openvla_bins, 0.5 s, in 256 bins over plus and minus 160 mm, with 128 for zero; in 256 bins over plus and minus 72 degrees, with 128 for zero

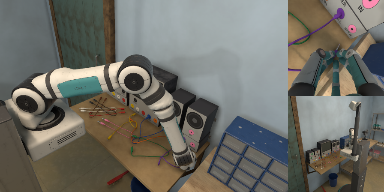R 220 334 988, 24 36 90, 71 57 -42, 16, tips 0 -16 147, 15 -5 147, 10 13 147, -9 12 146, -15 -5 147. Base. Camera 853, 7 -83 -55

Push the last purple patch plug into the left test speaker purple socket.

134 131 143 134 126 123 26 128 128 128 128 128 128 128 128 128 128 128 128 128 128 128 128 128 128
